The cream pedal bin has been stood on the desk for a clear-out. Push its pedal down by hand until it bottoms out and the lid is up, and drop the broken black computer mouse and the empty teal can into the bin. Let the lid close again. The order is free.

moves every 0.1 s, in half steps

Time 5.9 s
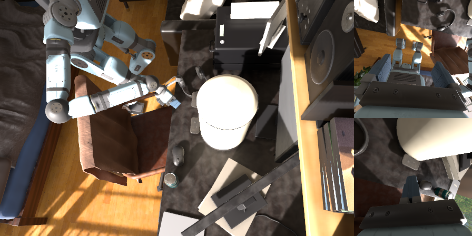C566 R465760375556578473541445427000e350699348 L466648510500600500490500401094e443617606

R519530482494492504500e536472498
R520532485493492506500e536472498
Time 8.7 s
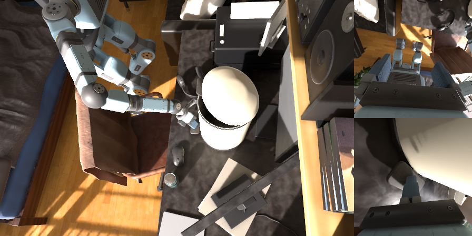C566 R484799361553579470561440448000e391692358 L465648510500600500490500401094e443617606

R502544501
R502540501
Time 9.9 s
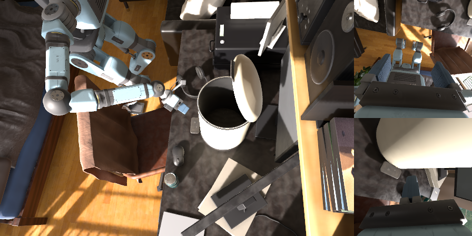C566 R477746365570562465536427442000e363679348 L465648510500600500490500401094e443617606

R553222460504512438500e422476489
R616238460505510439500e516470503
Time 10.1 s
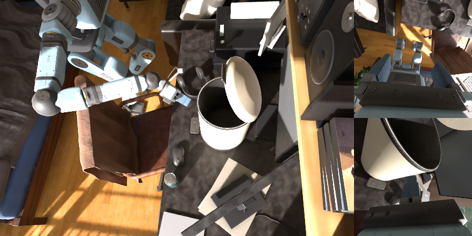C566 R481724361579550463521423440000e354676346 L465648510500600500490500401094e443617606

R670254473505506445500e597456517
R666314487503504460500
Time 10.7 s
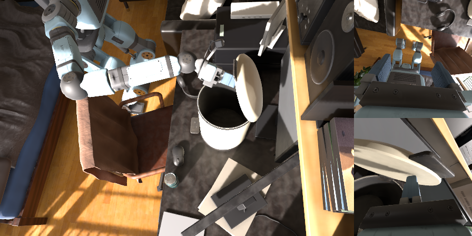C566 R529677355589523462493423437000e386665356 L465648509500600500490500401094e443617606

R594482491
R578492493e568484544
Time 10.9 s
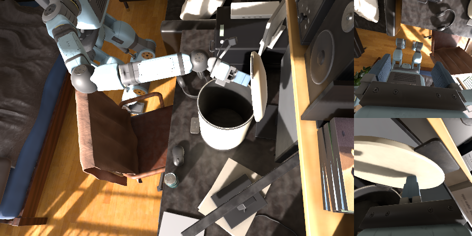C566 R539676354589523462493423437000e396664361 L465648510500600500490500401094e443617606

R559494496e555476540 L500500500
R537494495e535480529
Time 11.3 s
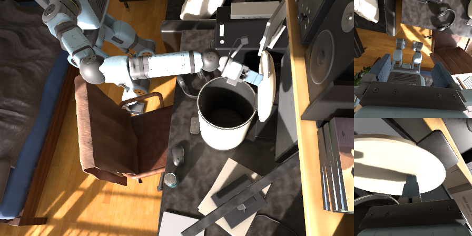C566 R546675353589523462493422437000e405660367 L465648510500600500490500401094e443617606

hold
R501500498
hold
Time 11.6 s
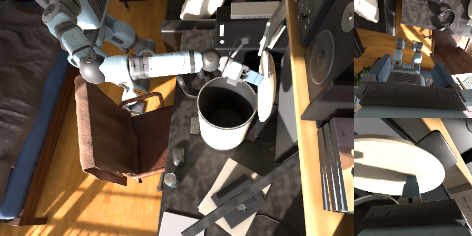C566 R546675353590523462493422437000e405659368 L465648510500600500490500401094e443617606

R498502499500500500510
R490504493502502501507
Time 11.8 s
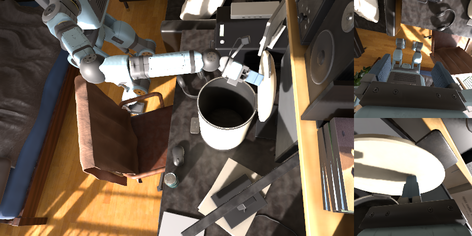C566 R546675353589523462493422437000e405659368 L465648510500600500490500401094e443617606

R479506484506506501516
R460512471513510501500
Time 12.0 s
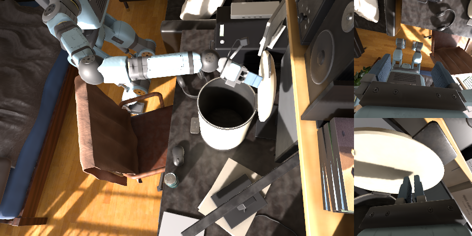C566 R544676351589524460492424436010e403660366 L466648510500600500490500401094e443617606

R444518459517514501522
R428524446522520501500
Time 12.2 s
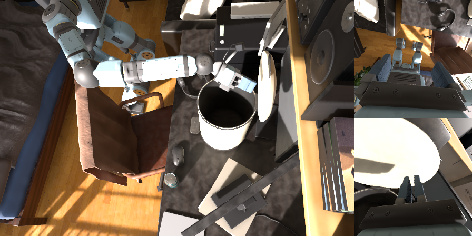C566 R538678347586527457489428432011e398661363 L465648510500600500490500401094e443617606

R418528439525522502537
R412530437525522502500
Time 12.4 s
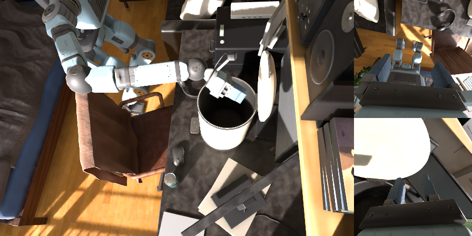C566 R529681340582532453483435426048e391662358 L465648510500600500490500401094e443617606

R414530437525524502518
R413536439527524503500
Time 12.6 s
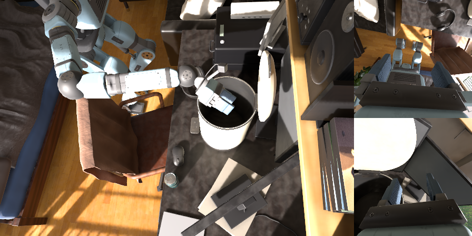C566 R519684333578537449477442422066e383664355 L465648510500600500490500401094e443617606

R414542442527524503518
R415548445525526502500
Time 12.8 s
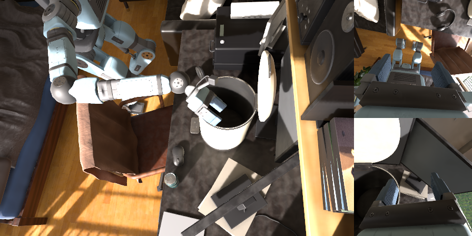C566 R509689327572544446470450419084e376666352 L465648510500600500490500401094e443617606

R417554450525526502510
R418560452527526503500
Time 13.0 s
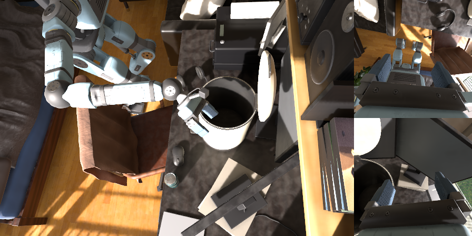C566 R500694321566549444462458418094e369669349 L465648510500600500490500401094e443617606

R419564455526526505500
R424570459526526505500
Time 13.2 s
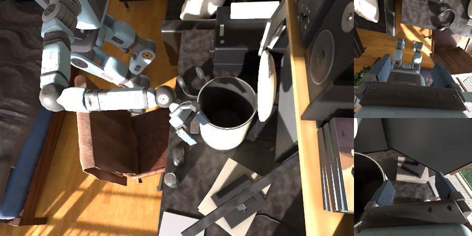C566 R491701316560556443455465418094e363671348 L465648510500600500490500401094e443617606

R426576465524526504500
R431582469524526504500e465510495
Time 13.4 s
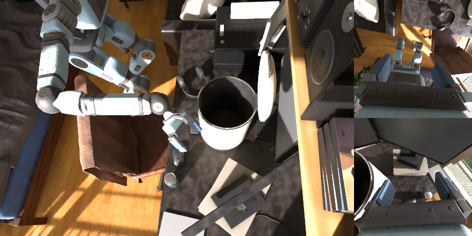C566 R482710312553563443447472420094e359673347 L465648510500600500490500401094e443617606

R434584475524526504500
R437588479524524504500
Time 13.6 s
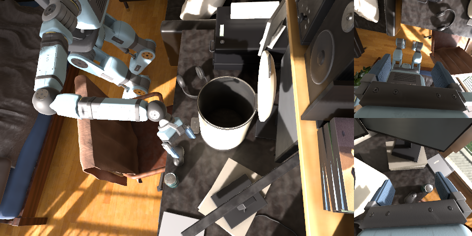C566 R477717310548567444441478422094e355674346 L465648510500600500490500401094e443617606

R438592481523524504500
R439594484522524505500
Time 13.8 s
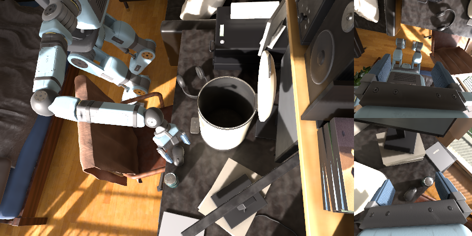C566 R470727308542573446434484426094e352676346 L465648510500600500490500401094e443617606

R442594487522524505500
R443594485522524505500
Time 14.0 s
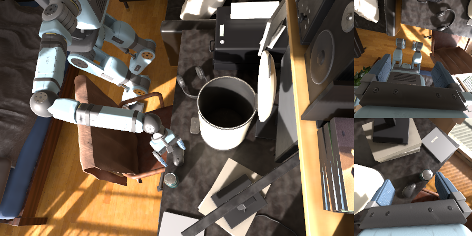C566 R463737306536578449428488432094e351677346 L465648510500600500490500401094e443617606

R443594485523524504500
R447596485523524504500
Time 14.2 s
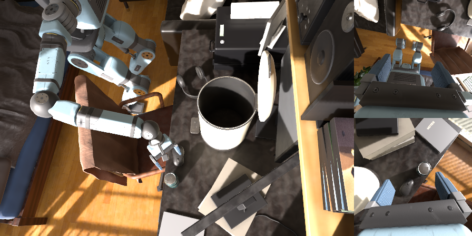C566 R455750304529584453420494440094e350678346 L465648510500600500490500401094e443617606

R455596482522524505500
R473588481520522505500e534504502
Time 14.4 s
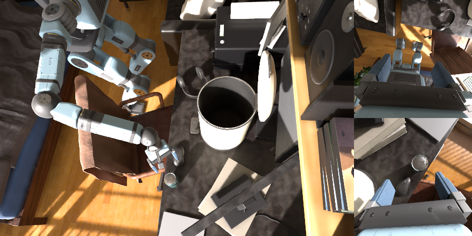C566 R450761302523588458415497447094e352680346 L465648510500600500490500401094e443617606

R488574482518518504500
R500550485512512503500
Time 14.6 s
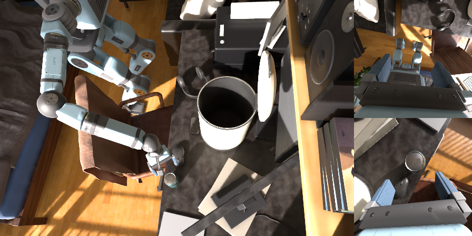C566 R449770300519591463412500453094e357680347 L465648510500600500489500401094e443617606

R500532491505508502500
R500514496
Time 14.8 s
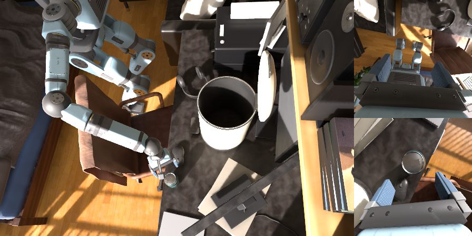C566 R449773299517592464410500456094e360682347 L466648510500600500489500401094e443617606

hold
hold
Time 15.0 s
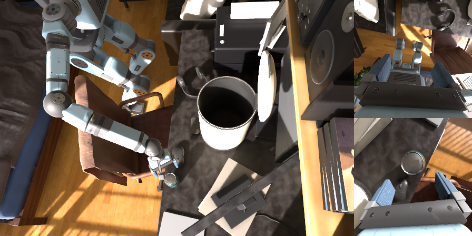C566 R449774299517592464410500456094e360682347 L465648510500600500490500401094e443617606

hold
R503506493
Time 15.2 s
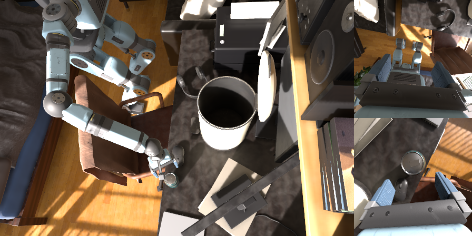C566 R449774299517592464410500456094e360682347 L465648510500600500490500401094e443617606

R506518481
R512534468
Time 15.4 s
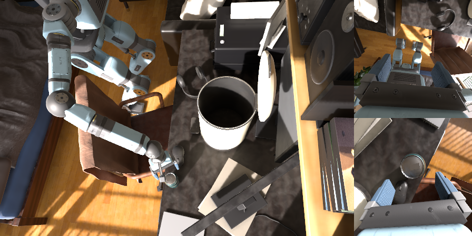C566 R450777296517592464410500457094e363683348 L465648510500600500490500401094e443617606

R516546459
R516554463
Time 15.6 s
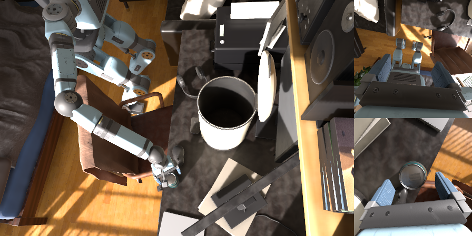C566 R452782291517592465410500456094e369686349 L465648510500600500490500401094e443617606

R513554471500500500489
R509542480
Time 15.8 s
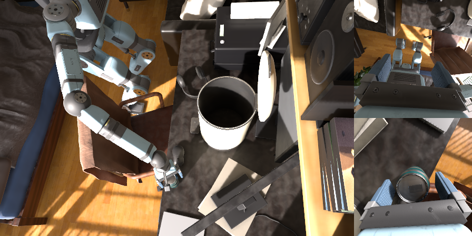C566 R453788289517592465410500456094e374690351 L465648510500600500489500401094e443617606

R505528489
R502512496
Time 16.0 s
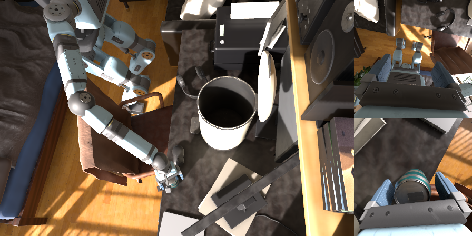C566 R453790288517592465410500456094e377693353 L465648510500600500490500401094e443617606

hold
hold
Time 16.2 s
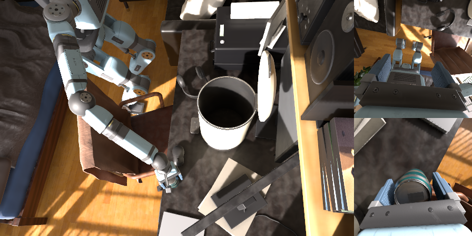C566 R454790288517592465410500456083e377693353 L465648510500600500490500401094e443617606

R500500500500500500477
hold
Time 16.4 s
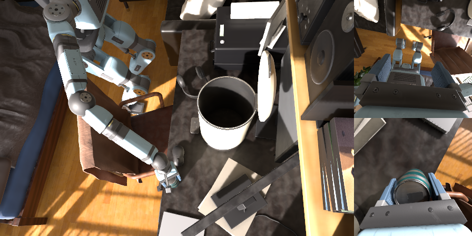C566 R454790288517592465410500456065e377693353 L465648510500600500490500401094e443617606

hold
hold
R500500500500500500494
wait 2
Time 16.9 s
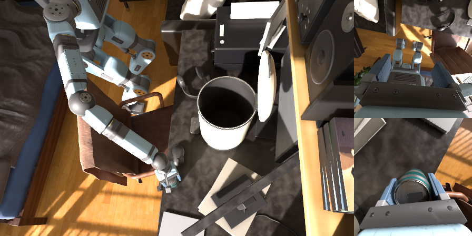C566 R454790288517592465410500456064e377693353 L465648510500600500490500401094e443617606

R501488498
R501474498
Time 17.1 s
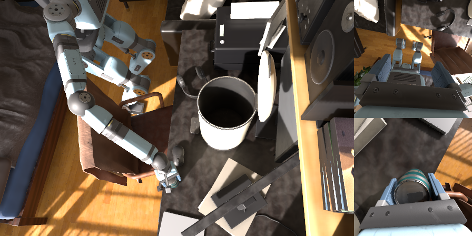C566 R454789287517592464410500456064e377693352 L466648509500600500490500401094e443617606

R503450503
R507428508
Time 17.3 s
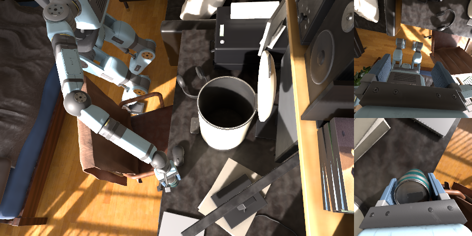C566 R454782288517592464410500456064e375690351 L465648509500600500490500401094e443617606

R519412517e472452490
R529404528e478456490
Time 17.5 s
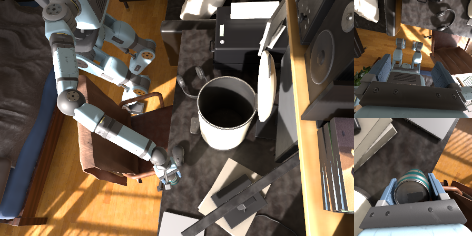C566 R457772290517592464410500456064e372685350 L465648510500600500490500401094e443617606

R537402534498500499500e481458494
R539404535
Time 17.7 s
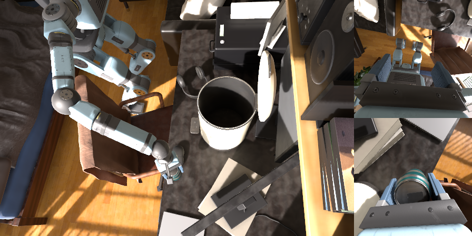C566 R461761294518591464410500456064e369680349 L465648510500600500489500401094e443617606

R539404535498498499500
R537404534498498499500
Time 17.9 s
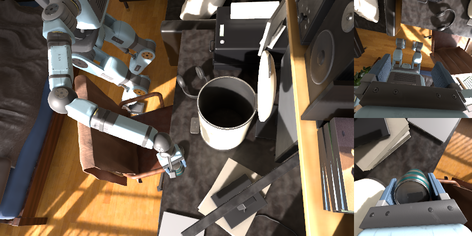C566 R465750298518591463410500455064e368677349 L465648510500600500490500401094e443617606

R539404535498500499500
R541404536498500499500
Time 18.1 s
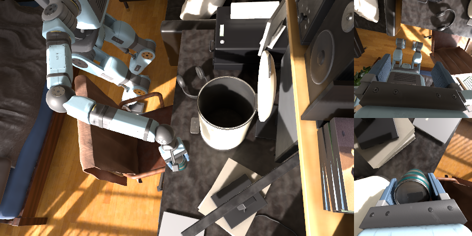C566 R468742301518591463410500456064e368675349 L465648510500600500490500401094e443617606

R539406535498498499500
R539406535496498498500
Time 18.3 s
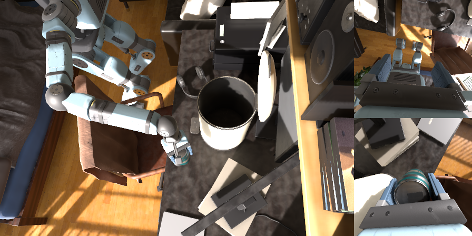C566 R474729306519590462411500455064e369672349 L465648510500600500490500401094e443617606

R540406538e523468508
R543406541498500499500
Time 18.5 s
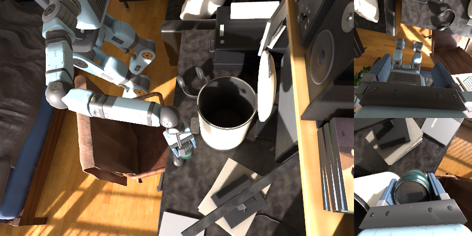C566 R477721309520590461411500455064e371669350 L465648509500600500490500401094e443617606

R548410545498500499500
R551420551498500499500
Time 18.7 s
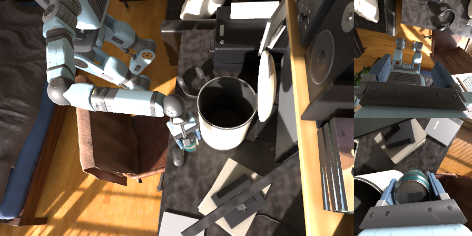C566 R482711314520590461411500454064e375666351 L465648510500600500490500401094e443617606

R556432560496498498500
R560442566
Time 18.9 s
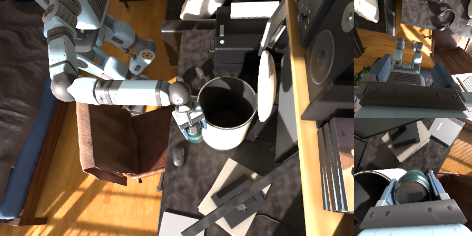C566 R488703321521589460411500454064e380663353 L465648510500600500490500401094e443617606

R566458573498500499500
R570476579498500499500
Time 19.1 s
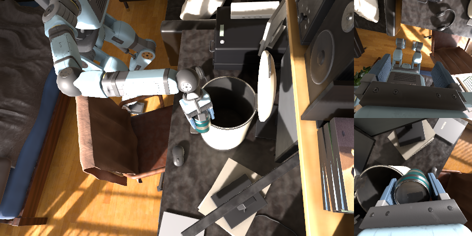C566 R497697331521589459411500454064e386660356 L465648510500600500490500401094e443617606

R570496584496498498500e563482535
R568510583e564488538
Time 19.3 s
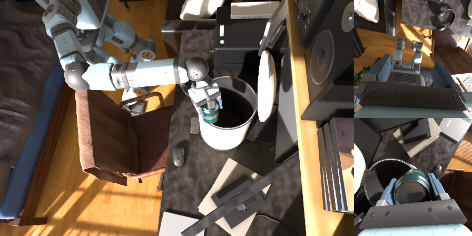C566 R505698340522588458412499453064e393658360 L465648510500600500489500401094e443617606

R567524580e563494541
R564538577499500497500e563504541
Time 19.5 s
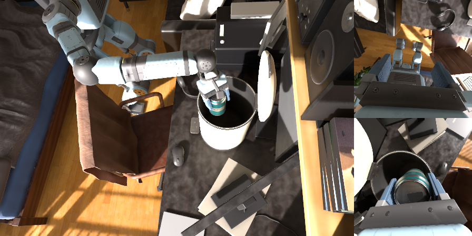C566 R512701349522588458412500453064e401657365 L465648510500600500490500401094e443617606

R554548561
R539552546
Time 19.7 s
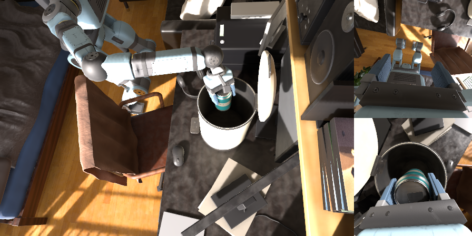C566 R518706355522588457411500454064e407659369 L466648510500600500490500401094e443617606

R523542528500498500500
R511528514500498500530
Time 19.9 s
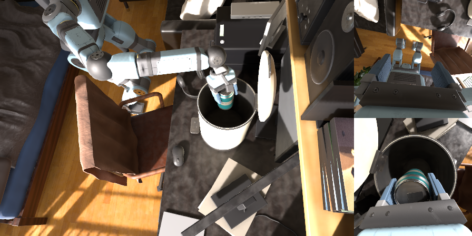C566 R520710358522588457412500453064e410661371 L466648510500600500490500401094e443617606

R505512504
R502502501
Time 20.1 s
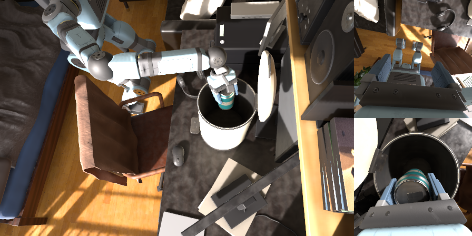C566 R521712358523588457412500453074e411662372 L465648510500600500490500401094e443617606

hold
hold
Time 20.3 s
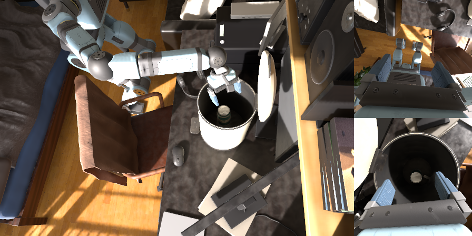C566 R521712358523588457412500453094e411662372 L465648510500600500490500401094e443617606

hold
hold
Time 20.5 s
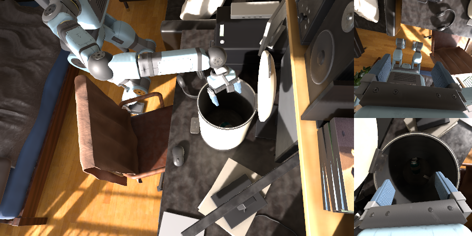C566 R521712358523588457412500453094e411662372 L465648510500600500490500401094e443617606

hold
hold
